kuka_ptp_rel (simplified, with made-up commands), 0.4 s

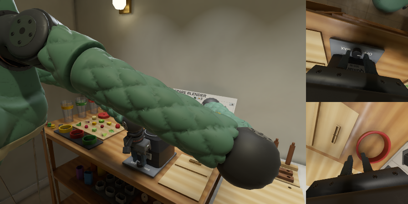R joints -22 67 14 105 -113 86 74, 530 -710 65, 0 0 -100, 90 43 0, 26. L joints 68 -20 -109 98 -124 86 -73, 334 -427 46, 20 -6 -98, 30 95 0, 40. Torso joints 862. Base. Camera -314 -654 524, 93 25 -28, 27 -96 3

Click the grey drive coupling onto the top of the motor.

R: PTP_REL {A1 0.06, A2 0.04, A3 -0.06, A4 0.06, A5 -0.01, A6 0.05, A7 0.10}
L: PTP_REL {A1 2.28, A2 6.78, A3 2.59, A4 7.91, A5 1.70, A6 1.93, A7 1.75}
L: GRIP(42.7)
